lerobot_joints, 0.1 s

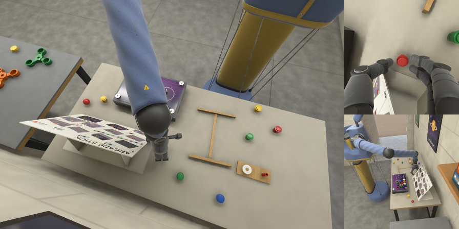R joints 89 36 -113 81 -67 3 109, 854 -293 43, -1 -1 -100, 89 46 -1, 41, tips 0 -33 177, 15 31 178, -15 31 179. Torso joints 815. Base. Camera 971 -183 765, -36 -17 -92, -40 92 -1
{"j1.pos": 89.0, "j2.pos": 35.6, "j3.pos": -113.4, "j4.pos": 81.0, "j5.pos": -66.7, "j6.pos": 2.6, "j7.pos": 108.6, "grip.pos": 27, "thumb_x.pos": 0.0, "thumb_y.pos": -32.5, "thumb_z.pos": 176.9, "index_x.pos": 15.2, "index_y.pos": 30.6, "index_z.pos": 178.2, "middle_x.pos": -15.2, "middle_y.pos": 30.9, "middle_z.pos": 178.5, "t1.pos": 814.6, "forward.pos": 0.0, "left.pos": 0.0, "turn_left.pos": 0.0}

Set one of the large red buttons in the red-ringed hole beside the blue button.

{"j1.pos": 88.4, "j2.pos": 35.5, "j3.pos": -113.4, "j4.pos": 80.8, "j5.pos": -66.2, "j6.pos": 2.2, "j7.pos": 108.4, "grip.pos": 27, "thumb_x.pos": 0.0, "thumb_y.pos": -32.5, "thumb_z.pos": 176.7, "index_x.pos": 15.2, "index_y.pos": 30.7, "index_z.pos": 178.2, "middle_x.pos": -15.2, "middle_y.pos": 31.0, "middle_z.pos": 178.5, "t1.pos": 815.0, "forward.pos": 0.0, "left.pos": 0.0, "turn_left.pos": 0.0}
